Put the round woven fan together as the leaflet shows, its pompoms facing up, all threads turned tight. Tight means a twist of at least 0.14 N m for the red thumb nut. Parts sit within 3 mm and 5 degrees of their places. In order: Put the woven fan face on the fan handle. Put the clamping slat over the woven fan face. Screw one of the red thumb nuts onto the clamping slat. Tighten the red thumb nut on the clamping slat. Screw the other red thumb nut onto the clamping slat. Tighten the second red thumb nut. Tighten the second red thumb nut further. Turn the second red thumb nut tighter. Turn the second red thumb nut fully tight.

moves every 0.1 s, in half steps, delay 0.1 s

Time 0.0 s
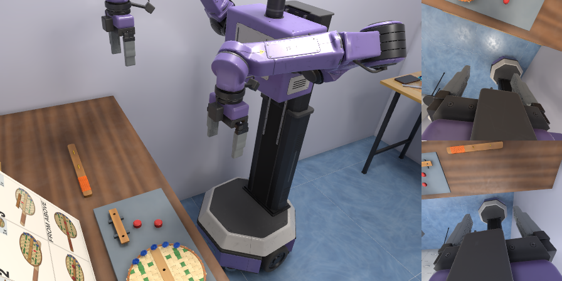C535 R442596485500600500443500582094e489539555 L517622418500600500443500582094e600555428

hold
B502500504
B507500513
B515500526
B523501539
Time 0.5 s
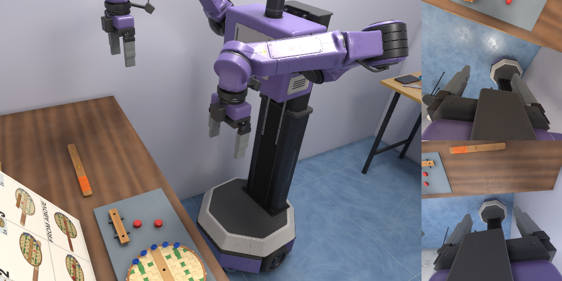C535 R442596482500600500441500581094e488539553 L519621416500600500441500581094e601555428

R498504491 L500504494 B529501551
B534502560
R502500496 B538502568
B542503573
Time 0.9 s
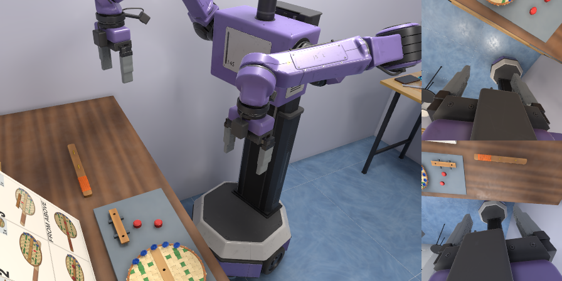C535 R445596448500600500427500569094e477539526 L533622399500600500427500569094e612555426

L502500499 B543503576
R501500497 B544503577
B543503574
B541503571
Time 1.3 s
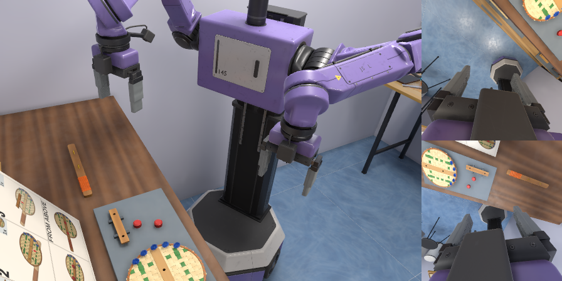C535 R458596410500600500414500550094e471539493 L555622382500600500414500550094e625556426

B536503564
B531502555
B526502543
B520501532
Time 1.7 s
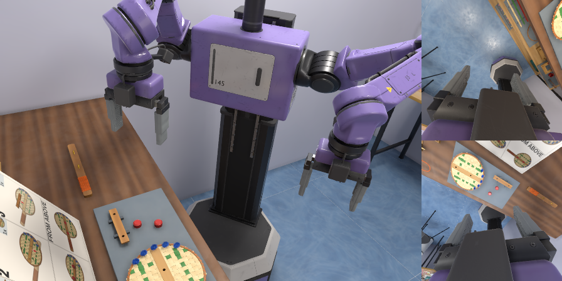C535 R473596384500600500406500535094e471539468 L574622373500600500406500535094e635556429

R497500505 L496498503 B512501520
hold
R497496506 L497496504
R497496506
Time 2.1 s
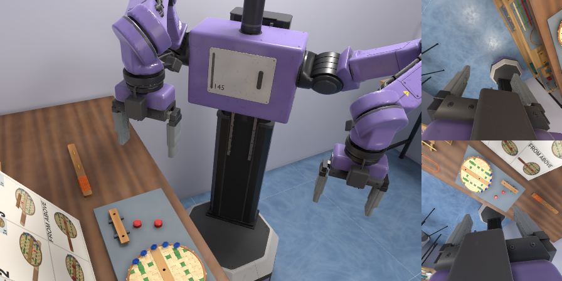C535 R476596379500600500405500531094e472539463 L577622371500600500405500532094e637555429

hold
R500502498
hold
hold
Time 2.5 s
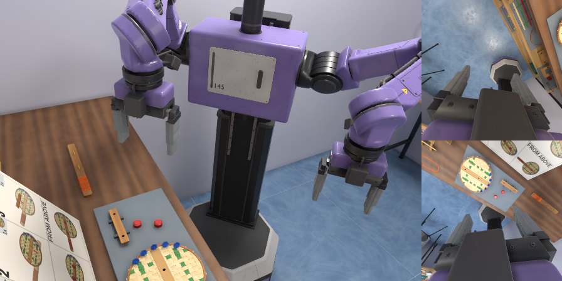C535 R476596379500600500405500531094e471539463 L577622371500600500405500532094e636555429

hold
hold
hold
hold
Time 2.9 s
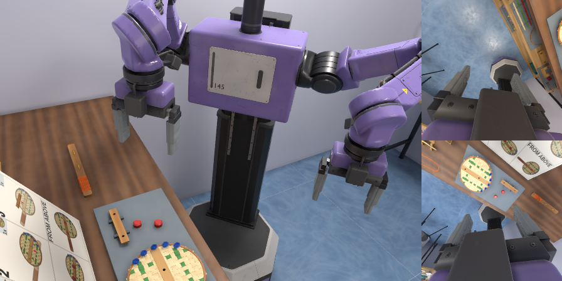C535 R476596379500600500405500531094e472539463 L577622371500600500405500532094e636555429

E497501
E479504
E449509
E416515
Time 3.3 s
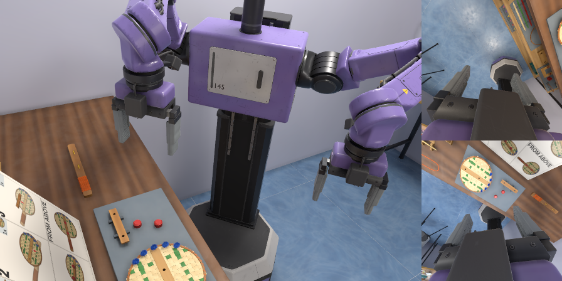C535 R476596379500600500405500531094e472539463 L577622371500600500405500532094e637555429

E392519
E384520
E395518
E424513
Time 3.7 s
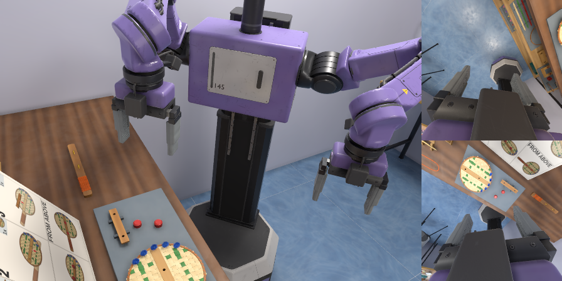C535 R476596379500600500405500531094e472539463 L577622371500600500405500532094e636555429

hold
hold
hold
hold
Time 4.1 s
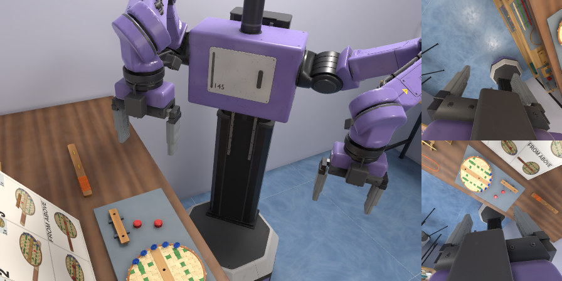C535 R476596379500600500405500531094e472539463 L577622371500600500405500532094e637555429

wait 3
R496502504
R488508513500504500500
R469522532500510500500
R449538553500516500500
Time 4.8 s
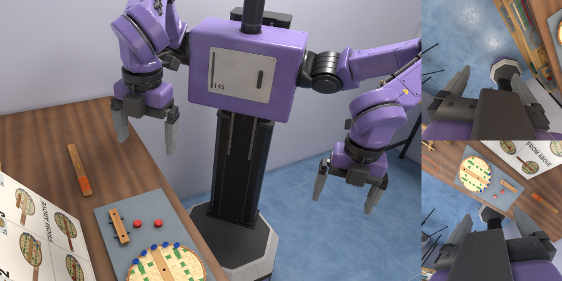C535 R474598382500600500406500534094e471537465 L577622371500600500405500532094e637555429

R426554576500520500500
R411564592500524500500
R403570601500528500500
R401572602500528500500
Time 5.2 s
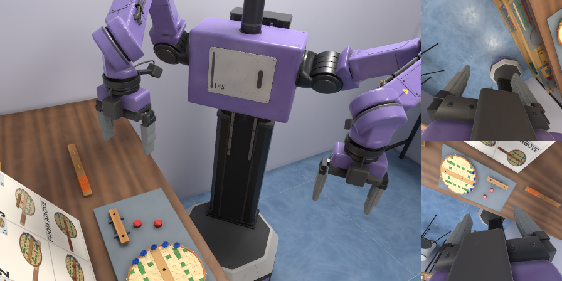C535 R458609397500600500412500548094e464530477 L577622371500600500405500532094e636555429

R401574602500528500500
R401574602503528500500
R401574602503530500500
R401574602501530501500
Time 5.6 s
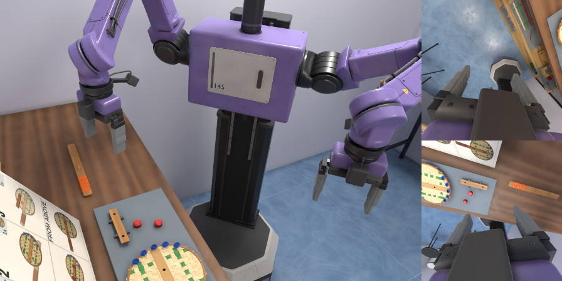C535 R440623416500600500422500563094e458527487 L577622371500600500405500532094e637555429

R401574602500528500500
R401572602500528500500
R400572601501528501500e450512524
R400572601501530501500
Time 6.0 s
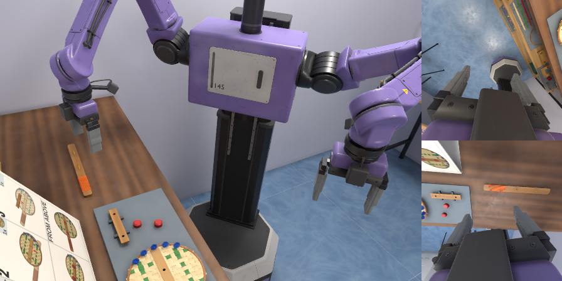C535 R424635432501600500434501575094e452527491 L577622371500600500405500532094e637555429

R403572598501528501500
R411568592501526501500
R429556573500520503500
R449544550500514503500
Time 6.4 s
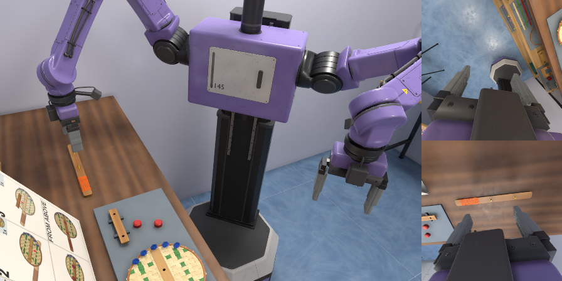C535 R406649450501600500448501585094e441531495 L577622371500600500405500532094e637555429

R471530527500508503500
R487520510
R496512501
R499506499
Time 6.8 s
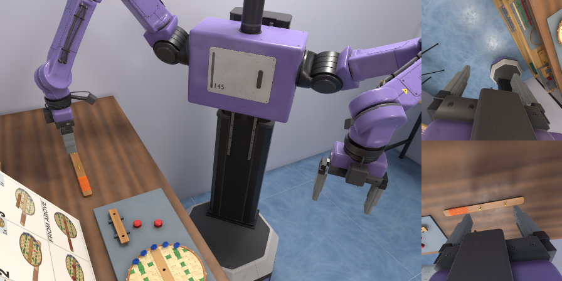C535 R401654455500600500452501588094e436534495 L577622371500600500405500532094e637555429

hold
hold
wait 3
R504500496
R512500487500500500460
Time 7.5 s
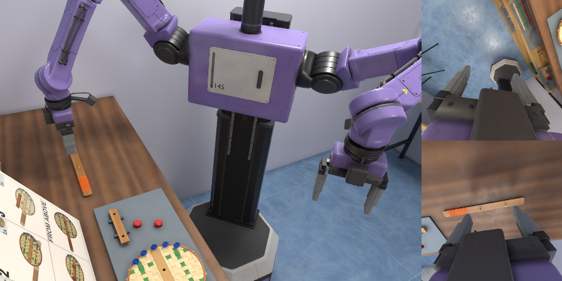C535 R401655455500600500452500588094e436534494 L577622371500600500405500532094e636555429

R533502463500500500460
R555502440500500500460
R580502411500500500486
R596502395
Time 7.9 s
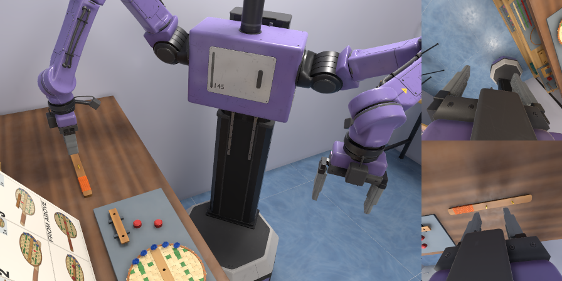C535 R408655447500600500452500588040e441534487 L577621371500600500405500532094e636555429

R605502385
R610504383
R610504381e554520430
R610504381e554526433
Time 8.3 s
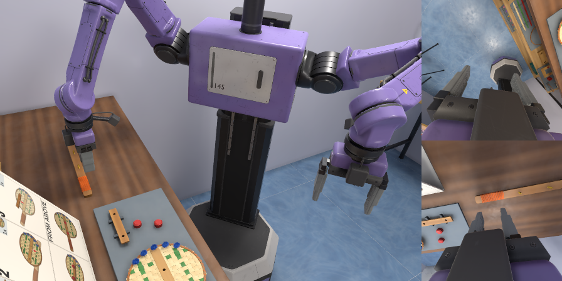C535 R428656426499600501452499588040e452536473 L577622371500600500405500532094e636555429

R610502381e555532434
R611502379
R611502379
R610504381
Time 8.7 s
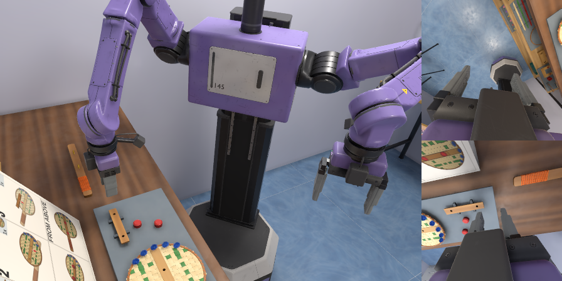C535 R446656407499600501452499588040e461541463 L577622371500600500405500532094e637555429

R608504382
R605502385
R593504398499500499500e529570453
R575506417e509566462
